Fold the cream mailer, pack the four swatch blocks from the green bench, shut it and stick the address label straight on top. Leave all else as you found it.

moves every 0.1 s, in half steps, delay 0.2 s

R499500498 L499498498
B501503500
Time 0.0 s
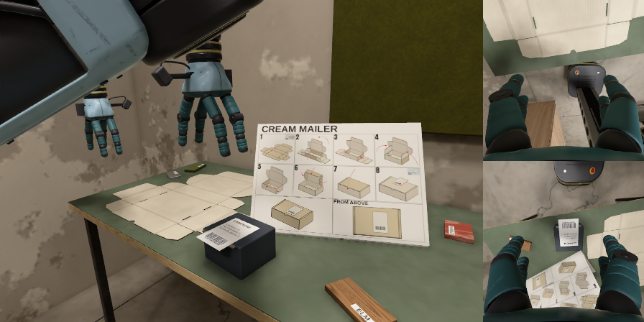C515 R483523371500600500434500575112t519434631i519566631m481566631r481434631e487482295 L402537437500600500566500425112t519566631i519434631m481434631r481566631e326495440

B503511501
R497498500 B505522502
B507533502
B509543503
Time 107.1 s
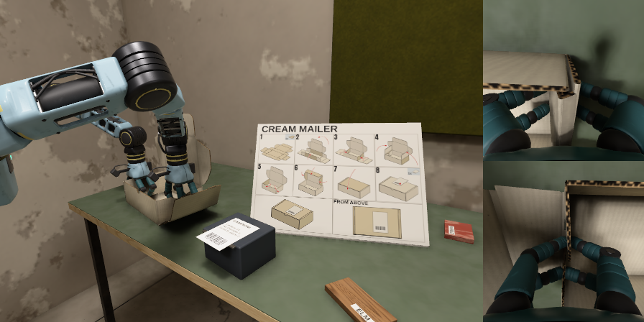C515 R450585443500600500431500573000t519500628i519513628m481507606r481494606e455494375 L405592483500600500431500573026t519518609i519476610m481473611r481518609e338504501

L497498500t500495500m500501500r500495500
Lt500495500m500501500r500495500
Lt500495500m500500499r500495500
Lt500495500m500500499r500495500
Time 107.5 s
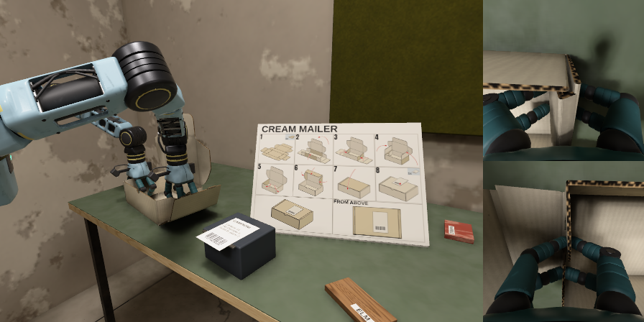C515 R450585443500600500431500573000t519500628i519513628m481507606r481494606e455494375 L405592483500600500431500573022t519512609i519475610m481473611r481513609e338504501

Lt500501500r500495500
L499500498r500495500
Lt500498498i500501499m500502499r500499499
Lt500495498i500505498m500506498r500496497
Lt500493496i500509496m500509496r500494494
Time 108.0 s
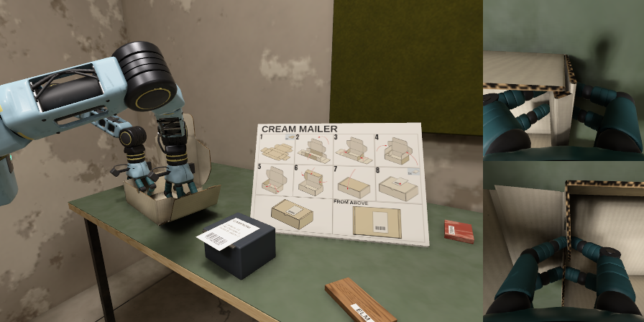C515 R450585443500600500431500573000t519500628i519513628m481507606r481494606e455494375 L405592484500600500431500573020t519511610i519474610m481474611r481508610e338504501

Li500509496m500509496r500493494
Lt500494497m500507496r500492495
Lr500494497
Lt500495500r500495499
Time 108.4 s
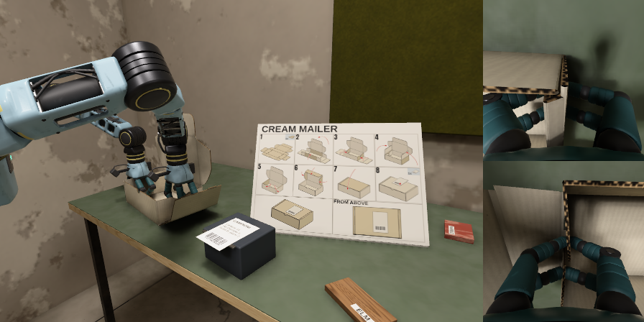C515 R450585443500600500431500573000t519500628i519513628m481507606r481493606e455494375 L404593484500600500431500573008t519506607i519482607m481481608r481505606e337504501

Lr500495499
L502500496t500496499
L502504496i500503498e508498497
L502510496e513500494
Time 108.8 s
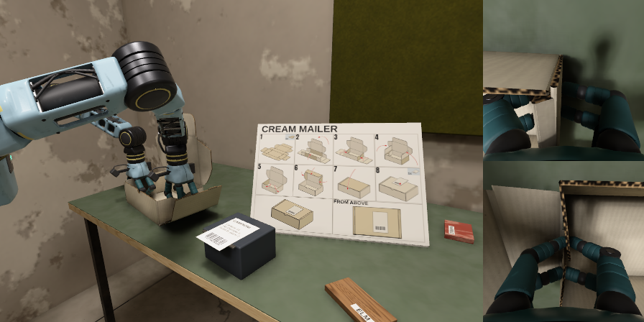C515 R450585443500600500431500572000t519500628i519513628m481507606r481493606e455494375 L404593484500600500431500573005t519503608i519482607m481481608r481502607e337504501

L502514496
L503518495
L503522495
L503526495
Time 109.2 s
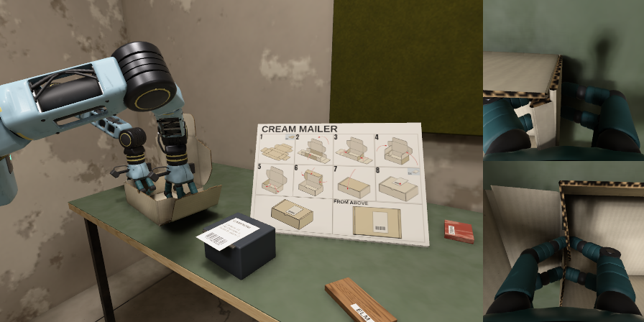C515 R450585443500600500431500572000t519500628i519513628m481507606r481493606e455495375 L404594484501600500431501573004t519502607i519482607m481481607r481501606e338504501

hold
hold
hold
L502520496506500508500
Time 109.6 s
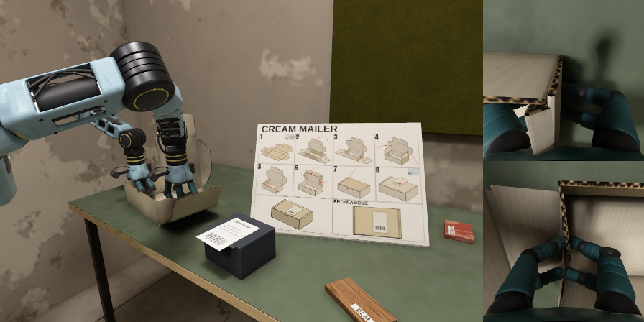C515 R449585442500600500431500572000t519500628i519513628m481507606r481493606e455495375 L404594484501600499431501573004t519502605i519482605m481481606r481501605e338505501

L502516496511500511500
L502522496513500513500
L502530496
L503532495
L503530495
